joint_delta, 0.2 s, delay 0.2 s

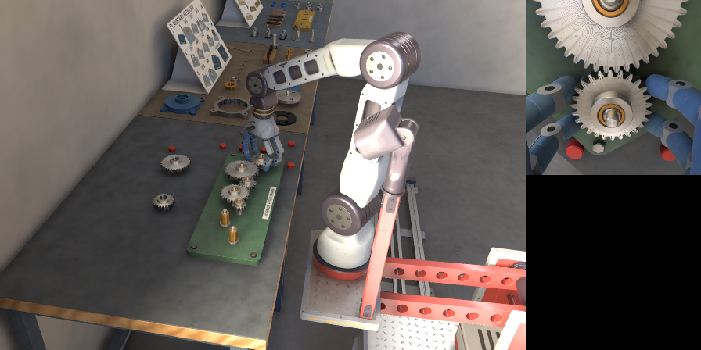R joints 28 -10 130 0 61 6, 592 -147 40, 0 0 -100, 83 -56 0, 55, tips 19 -37 147, 18 34 146, -18 34 146, -18 -37 146. Torso joints 185. Base. Camera 403 1109 826, 12 -82 -55, -99 -17 3

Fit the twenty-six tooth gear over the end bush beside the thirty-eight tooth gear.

R500498496500506498516t500491500i500512500m500512500r500491500 B500500500
